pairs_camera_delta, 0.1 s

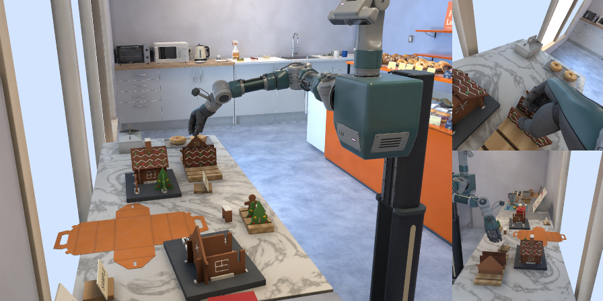R -135 -74 1795, -27 95 14, -50 -27 83, 18, tips 15 30 125, 20 64 125, 3 63 126, -13 64 121, -28 66 109. Base. Camera 630, -2 -96 -29

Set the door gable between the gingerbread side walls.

position x=-4 y=-13 z=+51 rotation rx=-0.9 ry=+5.2 rz=+4.5 grip=+1 thumb thumb_x=+0 thumb_y=+0 thumb_z=+0 index index_x=+0 index_y=+1 index_z=+1 middle middle_x=+0 middle_y=+0 middle_z=+0 ring ring_x=+0 ring_y=+0 ring_z=+0 little little_x=+0 little_y=+0 little_z=+0 | base forward=+0 left=+0 turn_left=+0.0
